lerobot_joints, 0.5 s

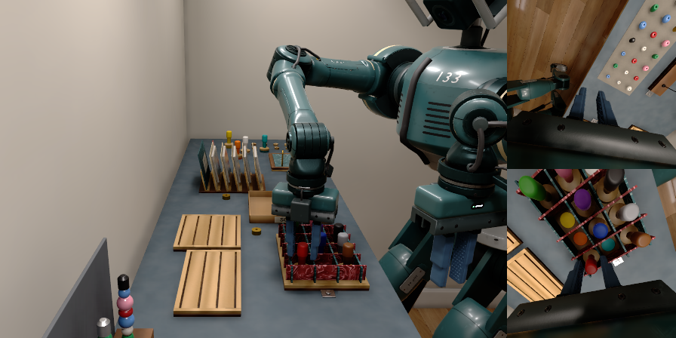R joints 99 -7 -110 77 -75 72 24, 421 102 61, -2 -1 -100, -82 58 1, 32. L joints 112 87 -103 126 96 -96 -50, 331 363 152, 1 0 -100, 100 1 1, 20. Torso joints 342. Base. Camera 738 783 466, -29 -90 -32, -95 30 2
{"right_j1.pos": 99.3, "right_j2.pos": -6.8, "right_j3.pos": -110.4, "right_j4.pos": 76.7, "right_j5.pos": -74.6, "right_j6.pos": 72.5, "right_j7.pos": 24.5, "right_grip.pos": 29, "left_j1.pos": 111.9, "left_j2.pos": 86.8, "left_j3.pos": -103.5, "left_j4.pos": 126.0, "left_j5.pos": 95.8, "left_j6.pos": -95.7, "left_j7.pos": -50.0, "left_grip.pos": 18, "t1.pos": 341.6, "forward.pos": 0.0, "left.pos": 0.0, "turn_left.pos": 0.0}

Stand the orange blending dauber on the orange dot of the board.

{"right_j1.pos": 102.5, "right_j2.pos": -5.2, "right_j3.pos": -108.0, "right_j4.pos": 78.5, "right_j5.pos": -72.7, "right_j6.pos": 75.2, "right_j7.pos": 24.4, "right_grip.pos": 29, "left_j1.pos": 112.0, "left_j2.pos": 86.7, "left_j3.pos": -103.5, "left_j4.pos": 126.0, "left_j5.pos": 95.8, "left_j6.pos": -95.7, "left_j7.pos": -49.9, "left_grip.pos": 18, "t1.pos": 341.7, "forward.pos": 0.1, "left.pos": 0.1, "turn_left.pos": 0.0}
